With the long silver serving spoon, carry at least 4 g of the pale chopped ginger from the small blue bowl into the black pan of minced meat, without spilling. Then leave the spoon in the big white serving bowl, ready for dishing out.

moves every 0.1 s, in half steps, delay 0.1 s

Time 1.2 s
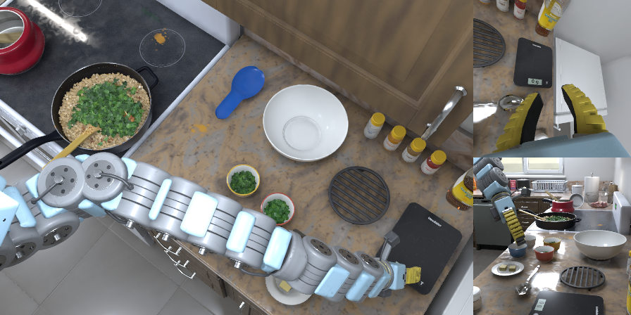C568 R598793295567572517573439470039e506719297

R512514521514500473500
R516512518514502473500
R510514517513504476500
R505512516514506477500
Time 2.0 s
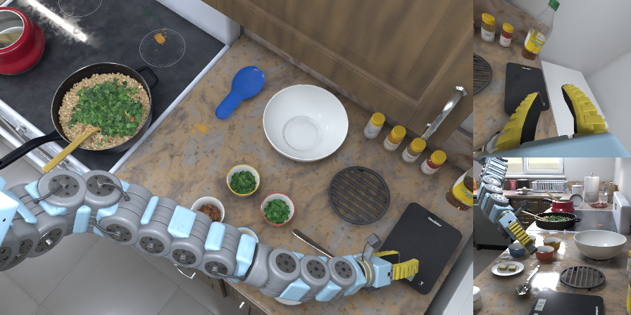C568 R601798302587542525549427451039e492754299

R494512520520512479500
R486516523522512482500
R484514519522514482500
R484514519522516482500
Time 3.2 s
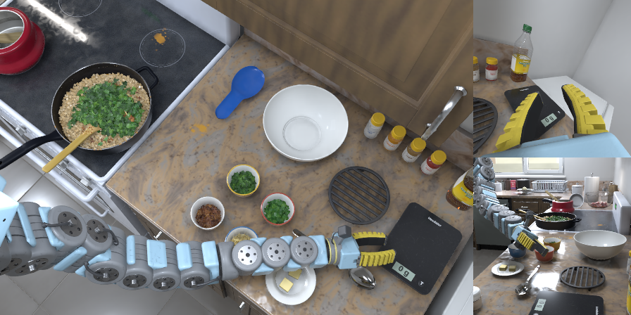C568 R593805311599511507512444418039e473791298

R452506524536540494500
R434522530543546502500
R428528527545550508500
R424536529544548518500
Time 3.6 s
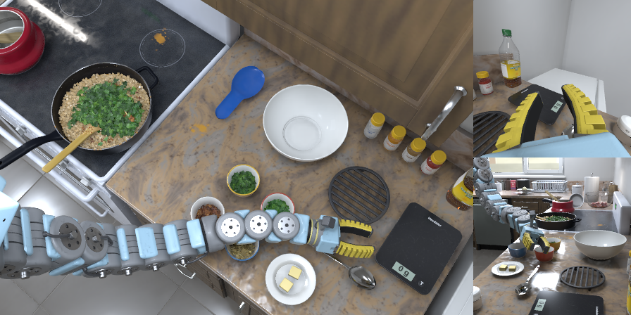C568 R582808316597512481485469406039e464797314

R418548531540546527500
R414552528540544535500
R414550531540540539500
R419546528537534538500
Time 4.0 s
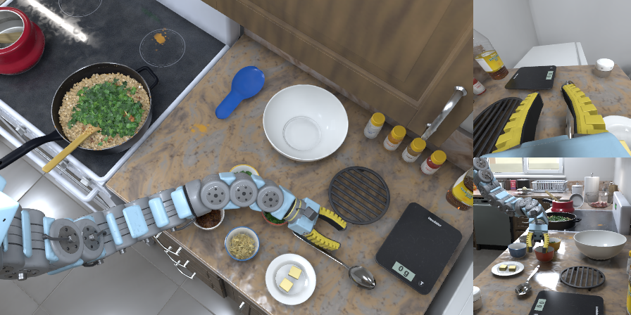C568 R564817321581541459458493410039e456794333

R428538527533528536500
R448528522524520528500
R470518516514512520500
R485510509506506510500
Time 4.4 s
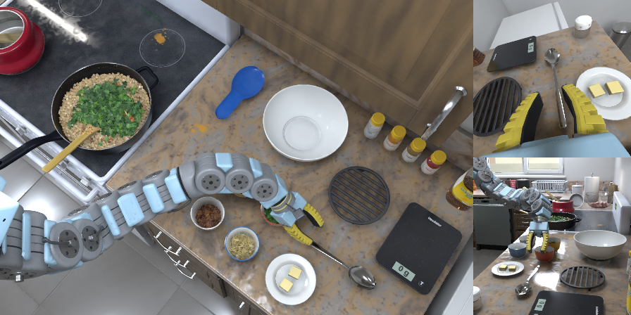C568 R550824326561567458443501418039e453785342

hold
hold
hold
R504508495499500503480
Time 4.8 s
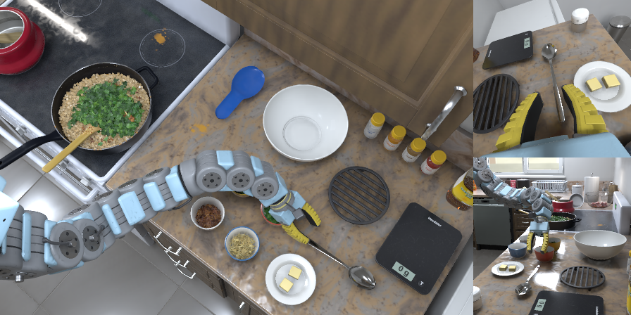C568 R549825327559569458442501419039e454784343

R510514489500502500500
R522524482
R529534478500502500500
R535540469
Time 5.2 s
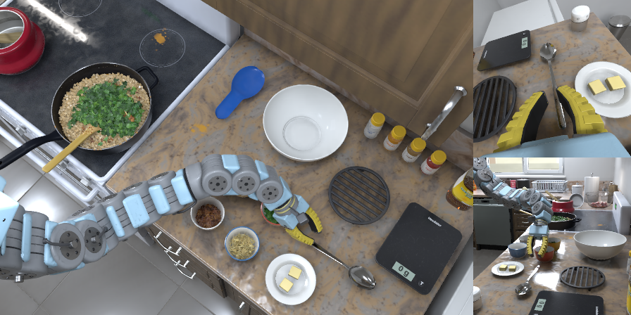C568 R552829324558569457440500420020e457785341

R535540469499502498500
R533538473
R530534477
R521532480
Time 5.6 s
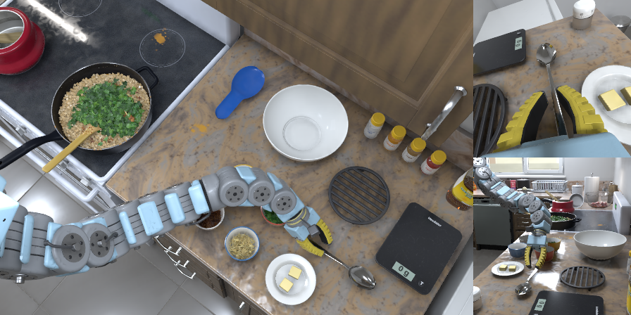C568 R560837318558568455439500421020e466786335

R514524489502500499500
R509520495
R506516494
R504512495
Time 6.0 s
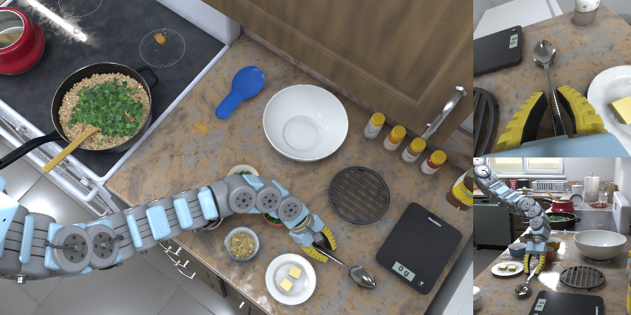C568 R563843315558568455439500421020e470786331

R503508498
hold
hold
R499504498500500500490
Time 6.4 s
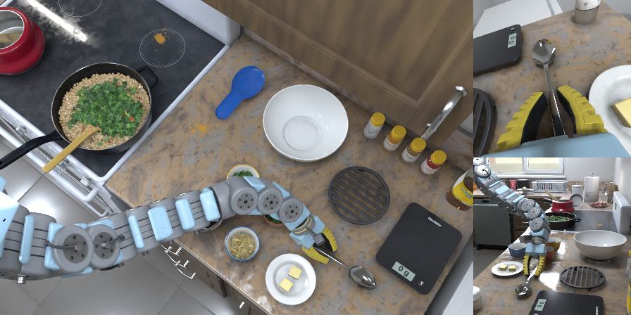C568 R563844315558568455439500421020e471786330

R499504498500500500490
R499504498500500500490
R500504500500498500488
hold
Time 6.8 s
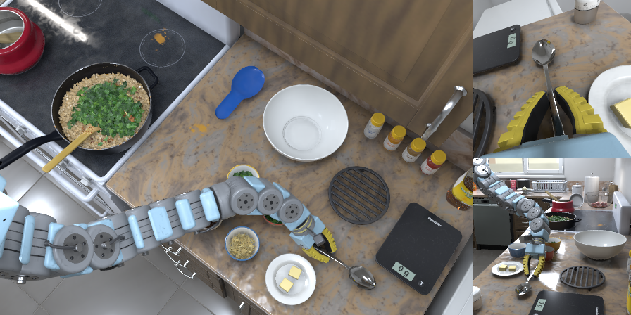C568 R563844315558568455439500421009e472786330

R498502501500500500500
R498500501
R498494501
R500480500
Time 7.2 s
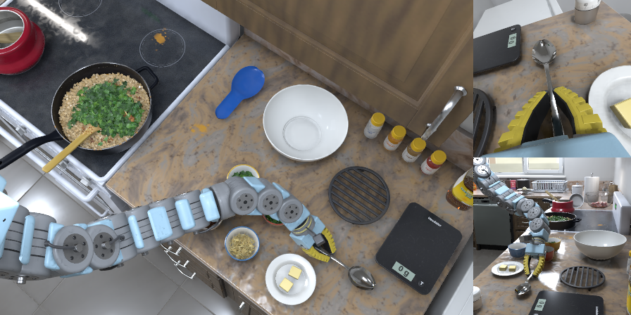C568 R563844315558568455439500421006e471787330

R500466500
R498452501
R494442506497500499500
R492430507495500496500
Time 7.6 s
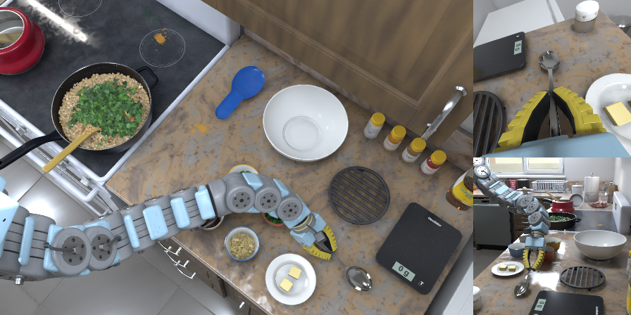C568 R563835315558568456439501420004e469785331

R491424508495502496500
R489424509495502496500e480490526
R489424509494500494500e483492522
R492432510494500494500
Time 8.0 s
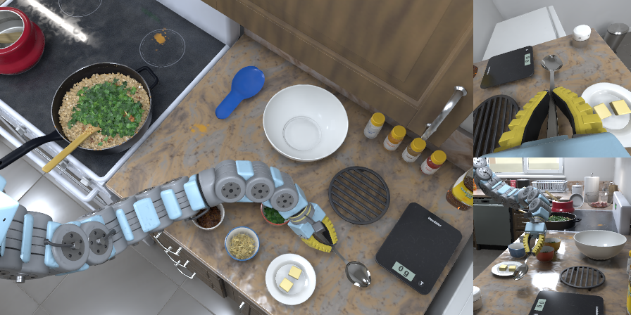C568 R560819317560565455439501420003e465782337

R494456506
R498474504
R498490501499502498500
hold
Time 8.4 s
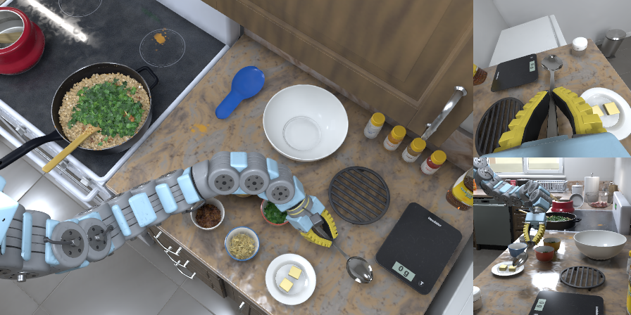C568 R559810318561564453439500421003e463779340

hold
B499500501
B491500505
B478500512
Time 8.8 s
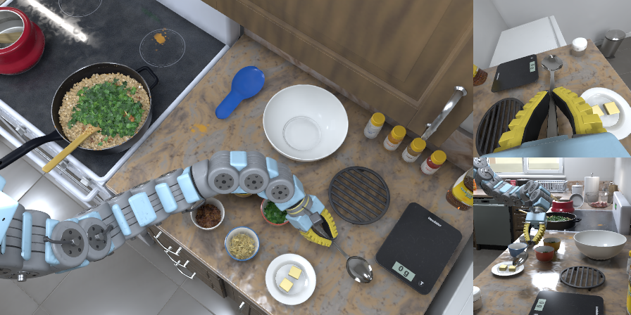C568 R559810318561563453439500421003e463779340

B463500521
B452501528
B446502531
B446503530
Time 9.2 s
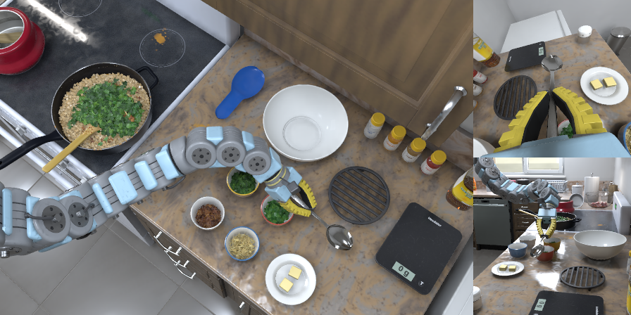C568 R544810342564563457445500417003e450779355

B452504527
B463504521
B478503513
hold
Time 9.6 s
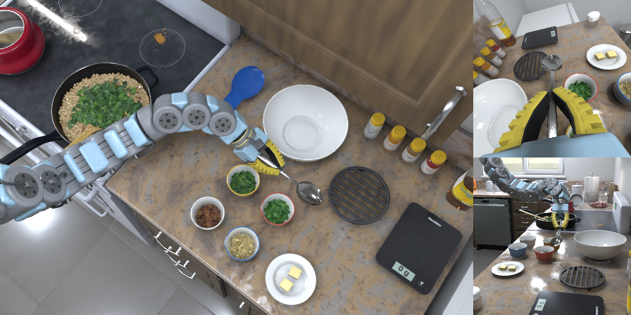C568 R527811368568563462451500413003e430779375

hold
R499496494503502498500 B500500500
R491496493510506494500
R485492486518514491500
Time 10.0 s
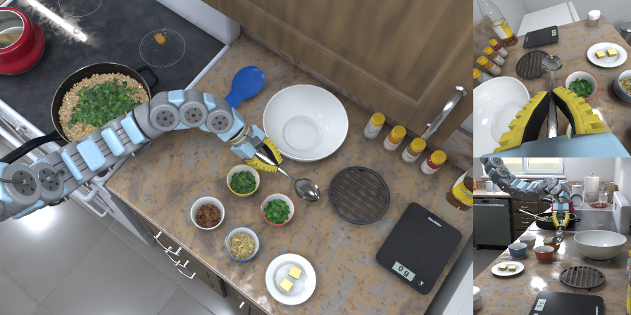C568 R526810369568563463450503413003e428779377

R483486475525520487500
R477484470535524484500
R470486466538526482500
R469486465539528479500
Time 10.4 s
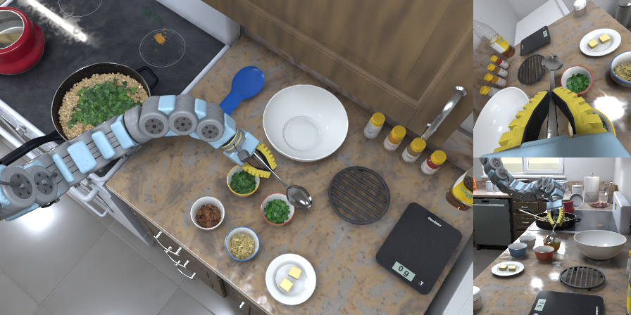C568 R521807363569565467439527425003e422779376

R470486466539528479500
R469488467539528479500e463506492
R471488468537528480500e463506492
R470490469539528479500e460502496
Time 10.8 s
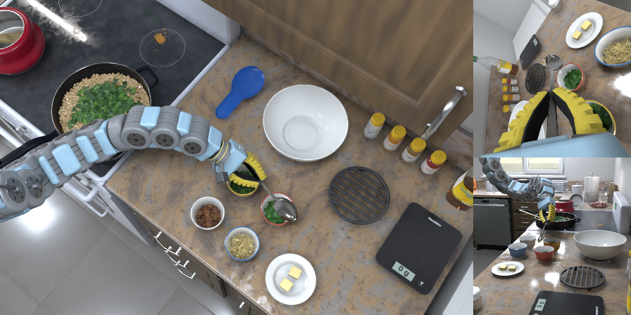C568 R514804356573563472433556452003e413779374

R469494472539528479500e455498499
R471490471538530477500e458498500
R469496472538528477500
R468498470537528476500
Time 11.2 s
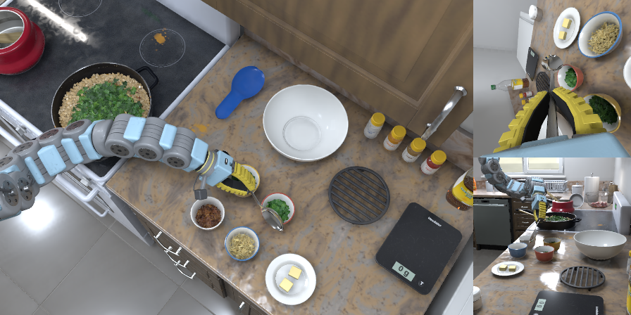C568 R507802349577559474437576487003e404779374

R468496470538528477500e457492502
R466500471538528477500e458508493
R467502473537528476500e456514489
R469500472537528476500e458516488
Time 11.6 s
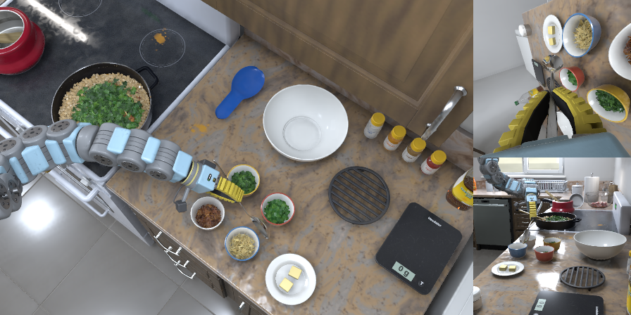C568 R500802343581553474452585523003e394778374

R467504473537528476500e457512491
R470504478533526478500e460512492
R475502482528522481500e466506495
R480504486518514487500e477504497
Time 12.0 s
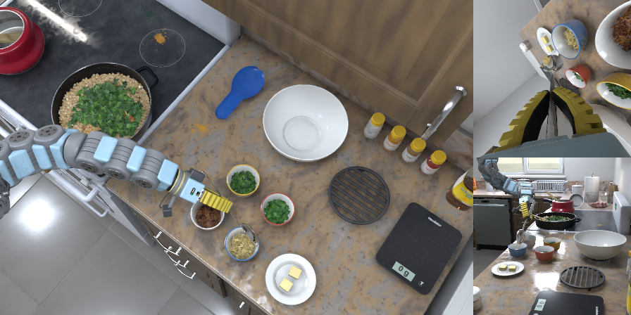C568 R493802337584545471475581552003e385781371

R489504493511508491500e486506497
R498500497e496504498
R499498498502502499500e500502500
hold
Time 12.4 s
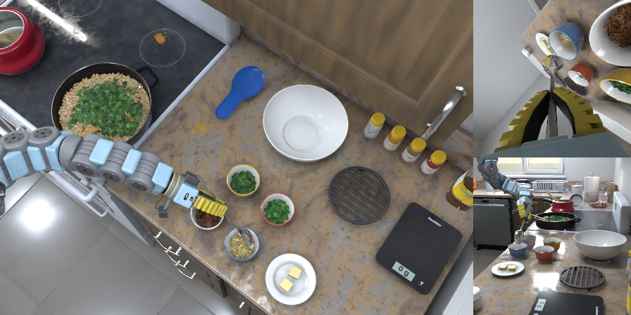C568 R491803336585543469482578560003e381782370

hold
R503508501501502497500e502506499
R504520502502506496500e500512500
R506534506506508494500e500512504
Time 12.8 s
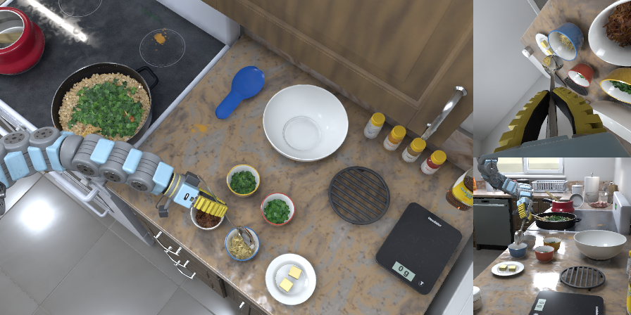C568 R491804336585542468484578561003e381783370

R508540509508510493500e502510508
R509534507509508495500
R508532505507504500500
R503526498501496506500
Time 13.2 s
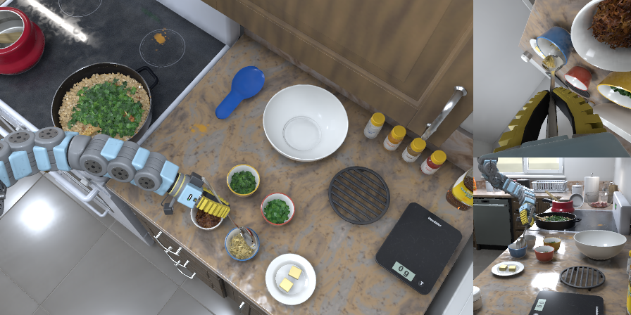C568 R493812338584541465491575566003e382785372

R500524500495490510500
R497520499488484514500
R496514500483478518500
R494508501481474519500
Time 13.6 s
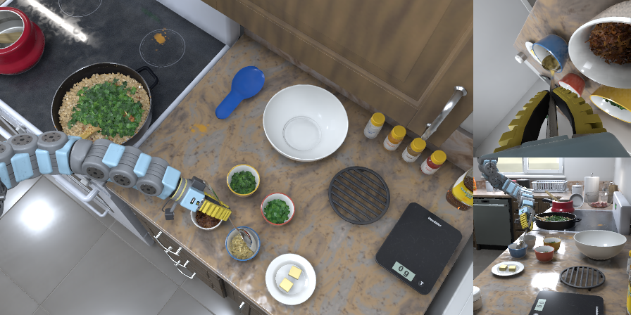C568 R493817337583546469479578559003e383787370

R496504500480474517500
R497504502480476517500e503532451
R496504500481476519500
R497500499481474519500
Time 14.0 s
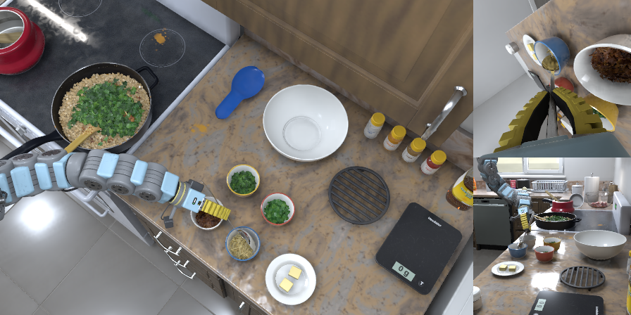C568 R492818337582553478459581541003e383794361

R497500499478474518500
R498502501478476518500
R497502499480476517500
R497502499480476517500e522498482
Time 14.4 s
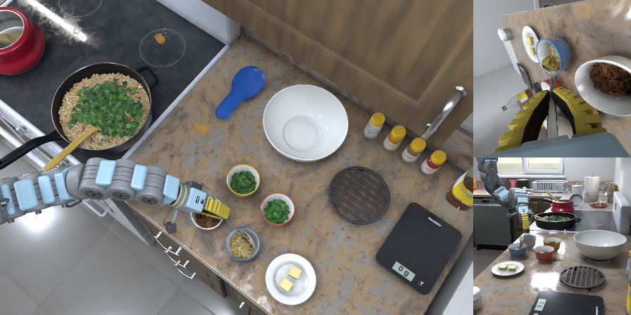C568 R491819338578561485442579518003e386797351

R496502498480476517500e522488505
R497502499479476520500e524482516
R496502498479476520500e526480520
R496502498479476520500e524480521
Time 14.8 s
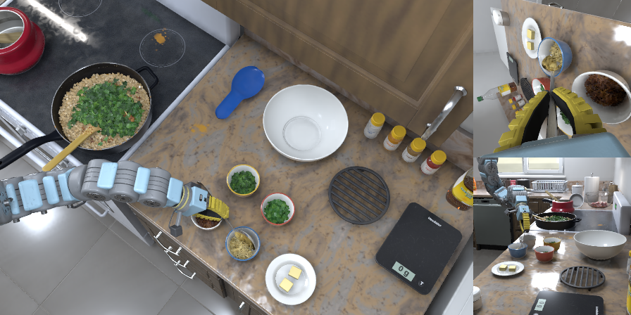C568 R490819337572569489430572494003e390795350

R496504498478476518500e524480521
R496504498480476517500e522478522
R495502499480476517500e525476522
R496502498478476518500e528476523
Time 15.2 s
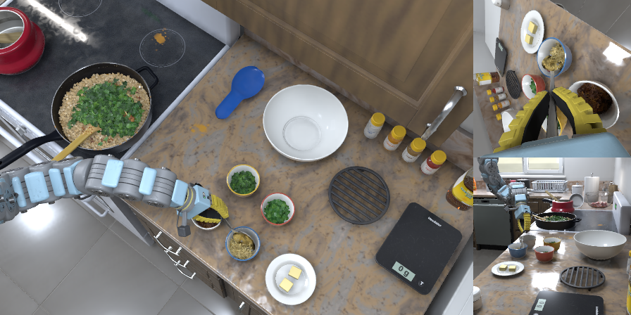C568 R489820337564576491425559470003e395791354

R497502499478476518500e529478520
R497502499479476520500e529484513
R496502498479476520500e528486511
R496500498480476517500e525486511
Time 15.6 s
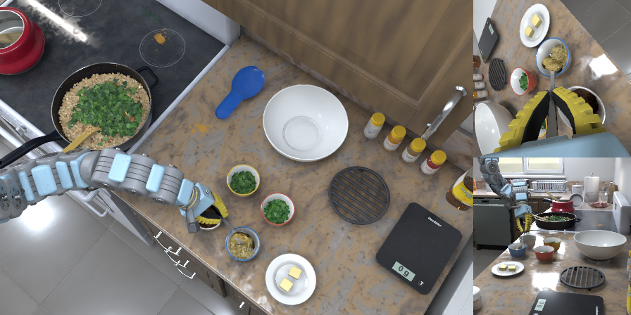C568 R489821337555583489426542448003e401787358

R496500498480476517500e522486513
R495502496477476516500
R496502498476476514500e514496508
R495504499476476514500e510494513
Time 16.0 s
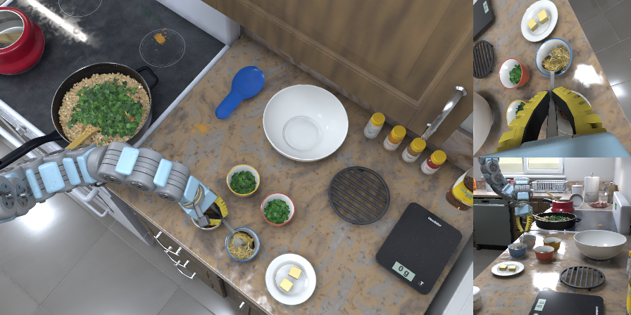C568 R488821336547587484433523429003e406784360

R496504500478478513500
R496504498480482510500
R497502499485488507500e502500508
R500500500492494502500
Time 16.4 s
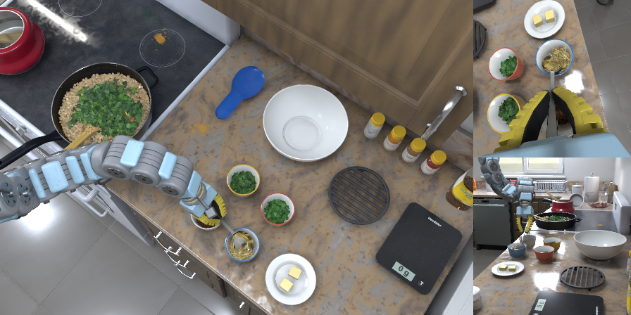C568 R487822336542588478444505417003e407785361

R501498502498498501500
hold
hold
hold
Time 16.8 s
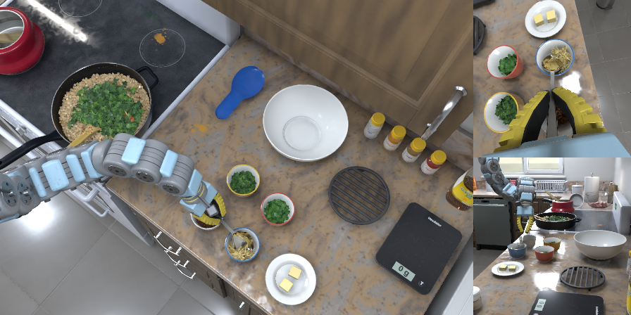C568 R487822336541588477446503416003e408784362

hold
hold
hold
hold
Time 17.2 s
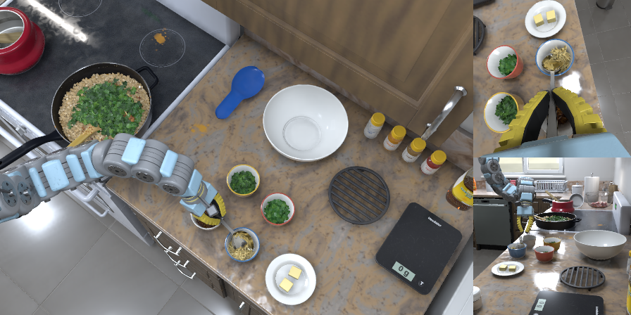C568 R487822336541588477446503416003e408784362

hold
hold
hold
hold
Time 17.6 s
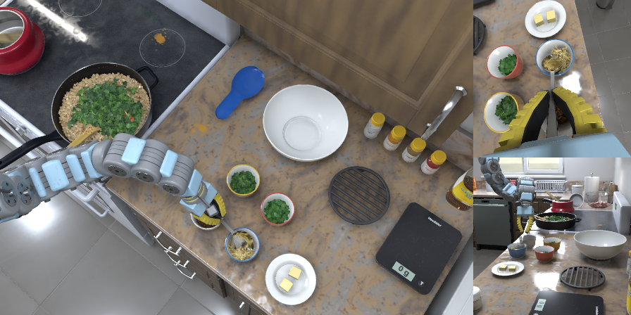C568 R487822336541588477446503416003e408784362

hold
hold
hold
hold
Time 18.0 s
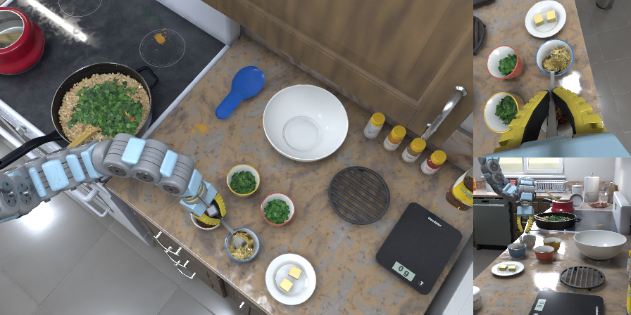C568 R487822336541588477446503416003e408784362

hold
hold
hold
hold
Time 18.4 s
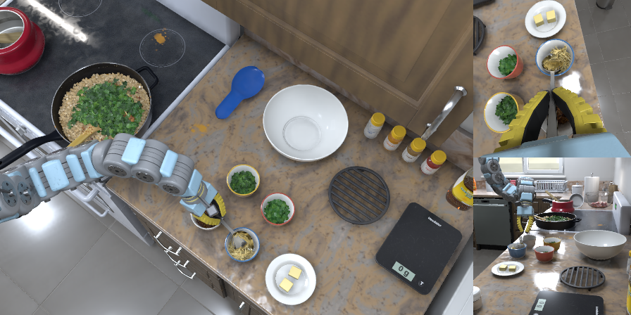C568 R487822336541588477446503416003e408784362

hold
hold
hold
hold
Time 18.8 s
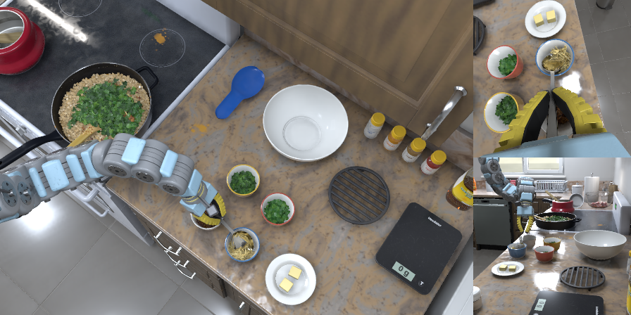C568 R487822336541588477446503416003e408784362

hold
hold
hold
hold
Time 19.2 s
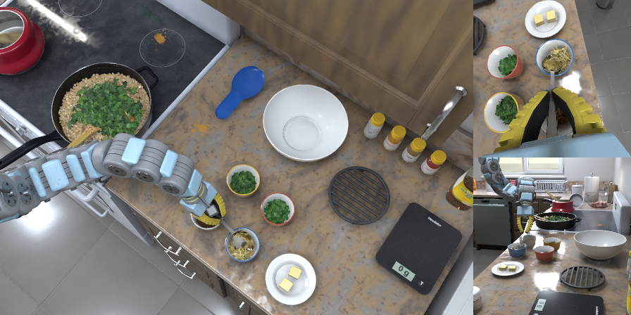C568 R487822336541588477446503416003e408784362

hold
R503502501494500501500
R505502501489502504500
R507502503484504508500
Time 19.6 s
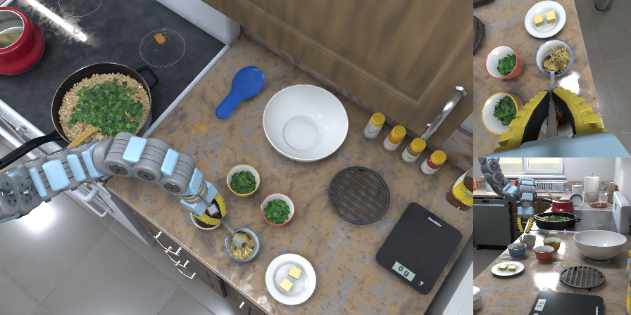C568 R487823336540588474445500416003e408784363

R508502502481504511500e523492523
R508506505481506511500
R509502507485508509500e526490524
R510502505486512508500e532482525
